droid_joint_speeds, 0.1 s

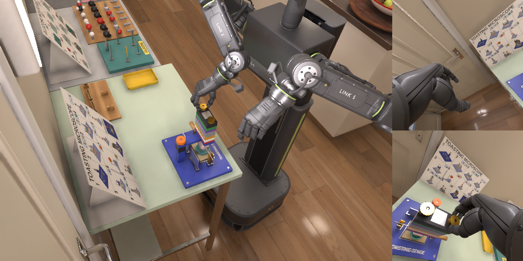R joints 137 4 -119 120 93 -73 132, 408 8 249, 0 -1 -100, 91 -42 1, 19, tips 12 23 105, 20 55 105, 5 55 105, -8 35 47, -18 35 43. L joints 143 66 -110 112 95 -81 43, 471 281 419, 0 0 -100, -100 4 0, 33, tips 13 -8 105, 12 -70 105, 5 -37 62, -9 -34 56, -18 -33 50. Torso joints 739. Base. Camera 926 606 1046, -41 -50 -76, -81 58 6

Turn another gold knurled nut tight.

[-0.07, 0.68, -0.09, 0.48, -0.93, 0.86, -1.40, 0.74, 0.000, 0.000, 0.000, 0.000, 0.000, 0.000, 0.000, 0.000, 0.000, 0.000, 0.000, 0.000, 0.000, 0.000, 0.000, 0.00, 0.00, 0.00, 0.01, 0.00, 0.00, 0.01, 0.59, 0.000, 0.000, 0.000, 0.000, 0.000, 0.000, 0.000, 0.000, 0.000, 0.000, 0.000, 0.000, 0.000, 0.000, 0.000, 0.002, 0.000, 0.000, 0.00]
